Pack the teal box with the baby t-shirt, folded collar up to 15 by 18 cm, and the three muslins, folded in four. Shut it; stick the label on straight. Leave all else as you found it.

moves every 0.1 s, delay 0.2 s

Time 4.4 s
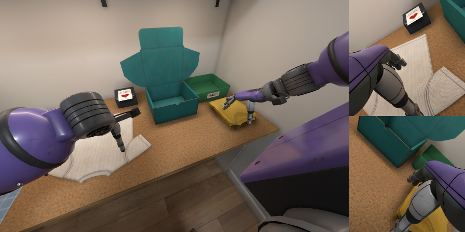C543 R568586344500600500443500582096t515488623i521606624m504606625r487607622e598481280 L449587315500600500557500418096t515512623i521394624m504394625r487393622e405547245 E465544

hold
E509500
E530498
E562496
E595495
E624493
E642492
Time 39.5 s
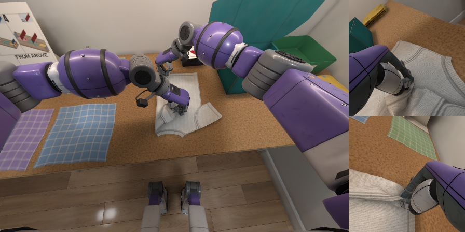C562 R489606364500600500403500526000t515542623i521556625m504554624r487551621e557549302 L505605312500600500400500500000t517448620i523441627m503454622r488453622e411547291 E500562

R503500499t500487502i500509500m500510501r500510500 L504500500t498521504i497497498m500485503r500492500
R503499499t500492501i500505500m500504500r500505500 L503499500t497520506i498503498m500488504
R503500499t500492500i500507500m500507500r500508500 L503499500t496525504i498499498m500484503r500492500
R503500499t500498500i500501500m500502500r500503500 L504499500t499508501i499498500m500495501r500495500
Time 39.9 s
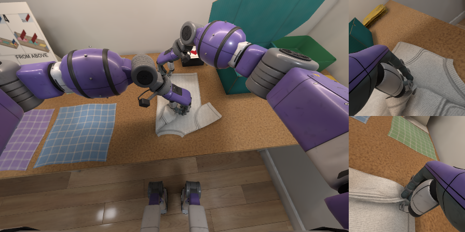C562 R490605364500600500403500526013t515533624i521561625m504561625r487560621e558548302 L506605312500600500400500500002t517459623i522440625m504444624r488444622e412547292 E500562

R504500499t500494500i500506500m500507500r500507500 L504499500t500506500i500492501m500494500r500491500
R504499499t500494500i500506500m500506500r500506500 L503499500t500504500i500491501m500494500r500491500
L502500500m500495499
R501499499 L501500500i500496500
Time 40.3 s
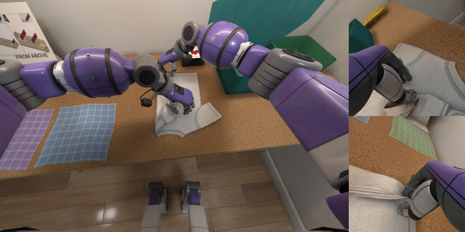C562 R492605364500600500403500526024t515527624i521566625m504567625r487567621e560548302 L508604312500600500400500500023t515473625i521436625m504434626r488435622e413547292 E500562

R502496500 L503497500
R504491500 L505492500
R505486500 L507487500
R505483499 L508485500
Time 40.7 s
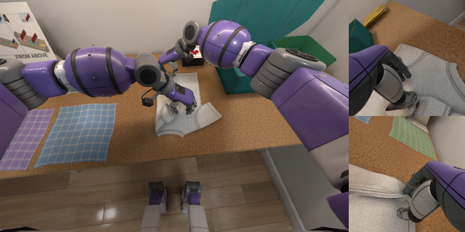C562 R493604364500600500403500526031t515524624i521570625m504570625r487571621e561548302 L509604312500600500400500500031t515476625i521430626m504430625r488429622e414547293 E500562

R505482499 L508484501
R505482497 L507483502e505489506
R506482496 L506482502e505488506
R505483496 L505483502
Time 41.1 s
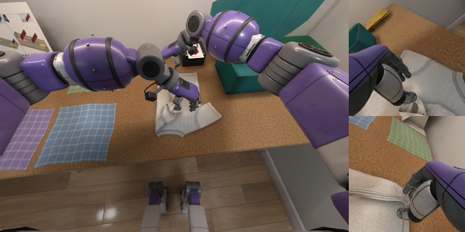C562 R495597363500600500403500526031t515524624i521570625m504570625r487571621e564545302 L512597312500600500400500500032t514477625i521430626m504430625r488429622e416545295 E500562

R504486496 L504486502
R502491497 L502490502
R501495499 L500495501
L500498500
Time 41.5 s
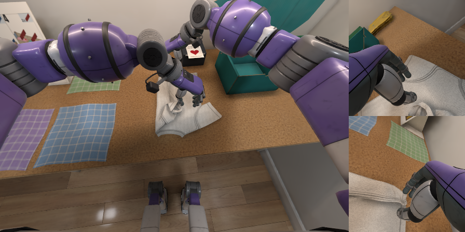C562 R497590361500600500403500526031t515524624i521570625m504570625r487571621e569542302 L514590313500600500400500500032t514477625i521430626m504430625r488429622e418540297 E500562

R500500500
hold
L498500500
L491501501500500502500
L482501501500500505500
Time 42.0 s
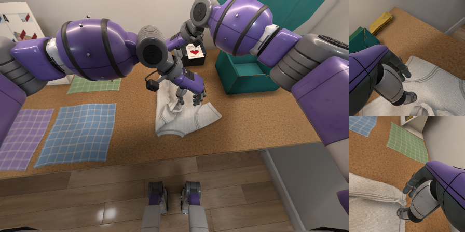C562 R497590361500600500403500526031t515524624i521570625m504570625r487571621e569542302 L514589313500600500400500500032t514477625i521430626m504430625r488429622e418540297 E500562

L473502502500500507500
L468504502500501509500
L467506502500500510500
L469507501500500510500e488491494
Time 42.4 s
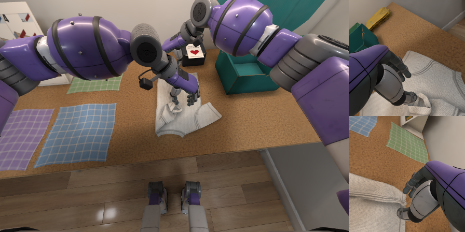C562 R497590361500600500403500526031t515524624i521570625m504570625r487571621e569542302 L507590313494600500400494500032t514477625i521430626m504430625r488429622e414538295 E500562

L470510501500500509500e488493493
L471513501500500507500e488497492
L477520500499500506500
L484525500500500505500
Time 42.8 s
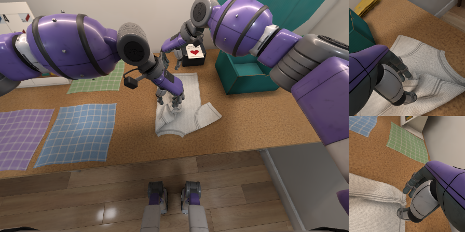C562 R497590361500600500403500526031t515524624i521570625m504570625r487571621e569542302 L493593314481598500402481500032t514477625i521430626m504430625r488429622e409536293 E500562

L494523500
L503517500
L510510500
L514504500
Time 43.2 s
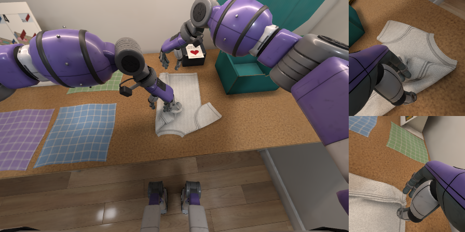C562 R497590361500600500403500526031t515524624i521570625m504570625r487571621e569542302 L485602314474597500403474500032t514477625i521430626m504430625r488429622e407538290 E500562

L516501500
L515500500
L515500500
L515500501
